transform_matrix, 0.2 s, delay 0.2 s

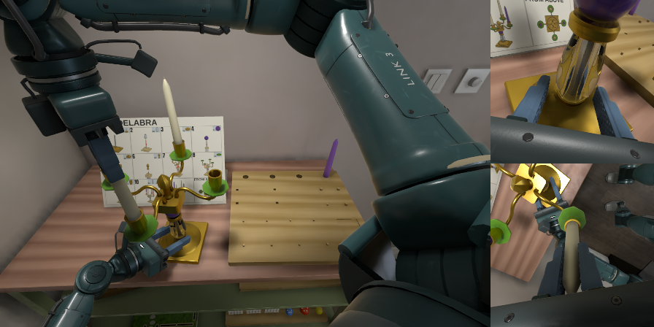R 411 -34 371, 1 0 -100, -99 -16 -1, 16. L 502 -107 44, 28 -90 -33, -96 -29 0, 54. Base. Head -35 37. Camera 99 -50 566, 65 -46 -61, -58 -81 0
right matrix: 0.161 -0.987 0.008 0.411 -0.987 -0.161 -0.005 -0.034 0.006 -0.007 -1.000 0.371; gripper: 0.016
left matrix: 0.092 -0.957 0.276 0.502 -0.314 -0.291 -0.904 -0.107 0.945 -0.004 -0.327 0.044; gripper: 0.054
base: 0.000 0.000 0.000
head: -0.619 0.651

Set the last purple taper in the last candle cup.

right matrix: 0.161 -0.987 0.003 0.414 -0.987 -0.161 -0.001 -0.036 0.002 -0.003 -1.000 0.371; gripper: 0.035
left matrix: 0.099 -0.957 0.273 0.501 -0.327 -0.290 -0.899 -0.106 0.940 0.000 -0.341 0.038
